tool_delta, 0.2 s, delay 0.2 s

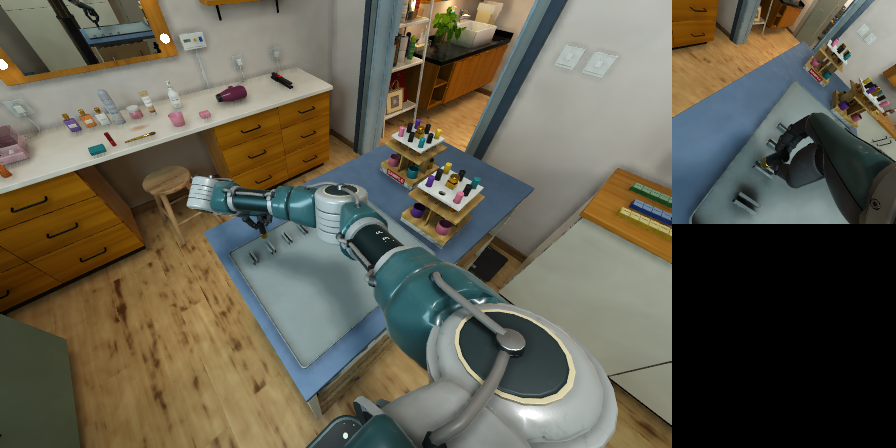R -222 592 507, 0 100 1, 71 0 71, 12, tips 16 33 123, 23 59 125, 6 60 125, -10 41 58, -21 40 53. Base. Head -39 48. Camera 711, 1 76 65, 100 -2 0

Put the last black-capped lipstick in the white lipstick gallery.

R441576472501499517488t501517494i499493497m499490496r500500498l500501499 B500500500
